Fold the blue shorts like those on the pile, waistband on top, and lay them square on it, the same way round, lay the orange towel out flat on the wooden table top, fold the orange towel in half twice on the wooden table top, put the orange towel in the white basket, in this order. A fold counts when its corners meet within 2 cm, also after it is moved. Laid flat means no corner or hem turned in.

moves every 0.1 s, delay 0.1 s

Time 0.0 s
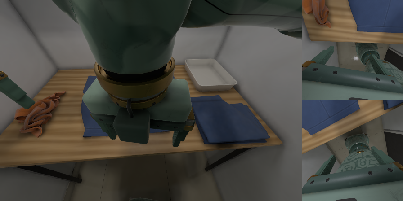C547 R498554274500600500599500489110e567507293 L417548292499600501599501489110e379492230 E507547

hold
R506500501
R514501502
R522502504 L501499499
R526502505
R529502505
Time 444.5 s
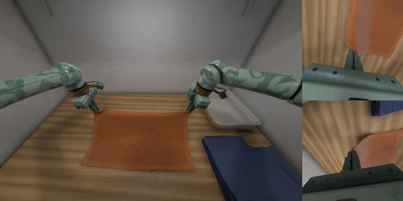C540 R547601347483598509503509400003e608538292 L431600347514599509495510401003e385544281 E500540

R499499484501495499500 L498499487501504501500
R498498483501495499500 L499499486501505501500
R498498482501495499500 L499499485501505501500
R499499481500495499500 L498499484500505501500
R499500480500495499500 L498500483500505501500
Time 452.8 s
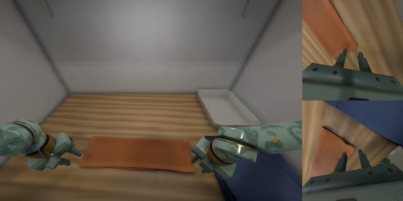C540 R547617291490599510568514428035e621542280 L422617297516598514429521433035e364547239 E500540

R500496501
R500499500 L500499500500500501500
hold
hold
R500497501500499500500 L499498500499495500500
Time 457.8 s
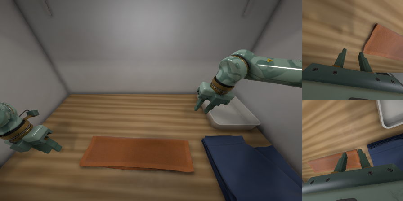C540 R555589337484598511597518486035e618527282 L402611302522597502597478508038e364544235 E500540

hold
L501499500
B500499499
B500492489
B500481473
B499473461
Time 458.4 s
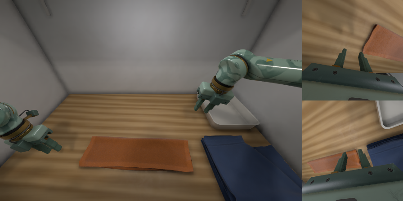C540 R556589338484598511597518486035e619527282 L402611302522597502597477510038e365544236 E500540

B499473462
L500499499 B500483476
hold
hold
hold
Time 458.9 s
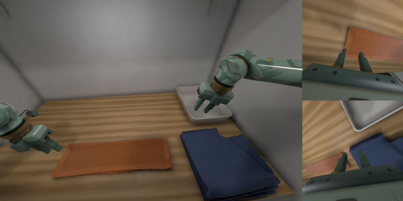C540 R555589338483598511597518486035e617527282 L401611302522598502597478510038e363544235 E500540

hold
hold
hold
hold
L501503500
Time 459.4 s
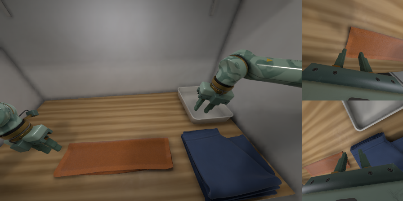C540 R555589338484598511597518486035e617527282 L401611302522597502597478510038e364544235 E500540

L502506500
L501510499500501500500
L501513499
L502516499500501500500
L503517499500501500500
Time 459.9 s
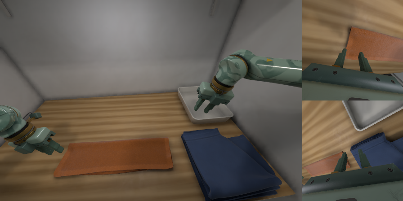C540 R555589338484598511597518486035e617527282 L402615302522597502597478509038e364544236 E500540

L502517499500501500500
L501516500500501500500
L501515500500501500500
L501514499501502500500
L501512499
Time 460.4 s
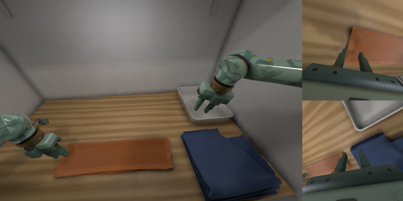C540 R555589338484598511597518486035e617527282 L403625302522597501597478507038e364547239 E500540

L500510500
L500509500
L500507499
L500505499
L500504500
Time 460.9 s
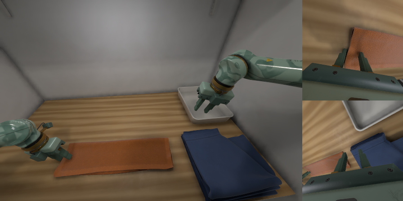C540 R555589338484598511597518486035e617527282 L403630302522597501597478506038e365548240 E500540

L500503500
hold
L501503500
hold
hold
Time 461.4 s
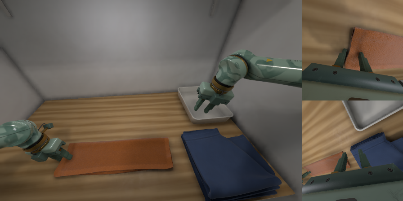C540 R555589338484598511597518486035e617527283 L403631302522598501597478506038e365549241 E500540

L501503500500500499497
L502503500500500499494
L504502500
L505502500500500499493
L506501500
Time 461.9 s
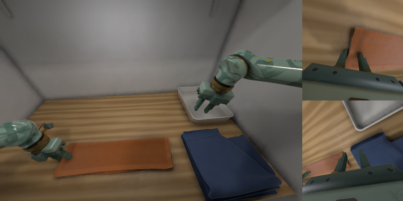C540 R555589338484598511597518486035e617527283 L403632302521598501597479506033e365549241 E500540

L504500500500500499497
L503500500
L502500499500500500496
L503500499
L502499500500500500496
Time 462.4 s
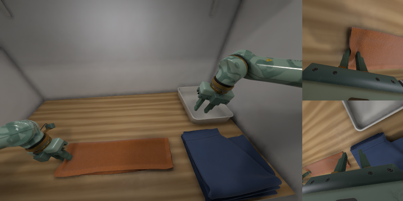C540 R555589338484598511597518486035e617527282 L405632302522598501597478506019e365549241 E500540

L502499500
L502500500501500500495
L502500500
L502499499500500500494
L502499500
